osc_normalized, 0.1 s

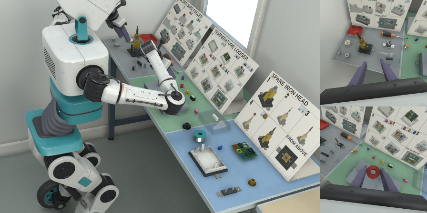R 513 -3 126, 59 21 -78, 34 -94 0, 50. L 431 365 167, 49 16 -86, 30 -95 0, 52. Base. Camera -410 -1479 1172, 42 70 -58, 88 -46 9

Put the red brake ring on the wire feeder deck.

[-0.014, 0.077, -0.007, 0.012, 0.001, 0.014, 0.37, 0.000, 0.000, 0.000, 0.000, 0.000, 0.000, 0.19, 0.000, 0.000, 0.000]
